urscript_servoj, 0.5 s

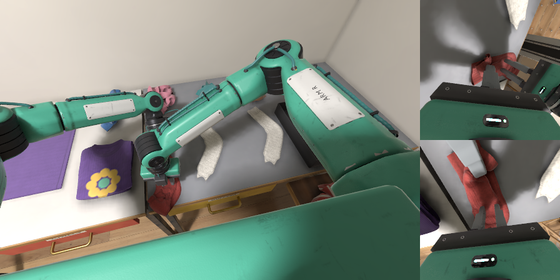R joints 87 4 -113 107 80 -69 110, 403 76 815, 0 -1 -100, -9 -100 1, 22. L joints 80 22 -106 81 121 -88 -31, 490 73 827, -66 -7 -75, -74 -7 67, 0. Torso joints 630. Base. Head -12 54. Camera 128 -14 1411, 57 -12 -81, -21 -98 0
servoj([1.5266, 0.0679, -1.9769, 1.8640, 1.3949, -1.2028, 1.9258]) # right
rq_move(205) # right
servoj([1.3940, 0.3815, -1.8483, 1.4120, 2.1158, -1.5393, -0.5329]) # left
rq_move(255) # left
set_torso([0.630])
set_base([0.000, 0.000, 0.0000])
set_head([-0.2113, 0.9416])

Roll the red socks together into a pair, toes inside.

servoj([1.5193, 0.0677, -1.9820, 1.8549, 1.3889, -1.1978, 1.9182]) # right
rq_move(204) # right
servoj([1.3817, 0.3807, -1.8459, 1.3560, 2.1081, -1.5672, -0.5842]) # left
rq_move(254) # left
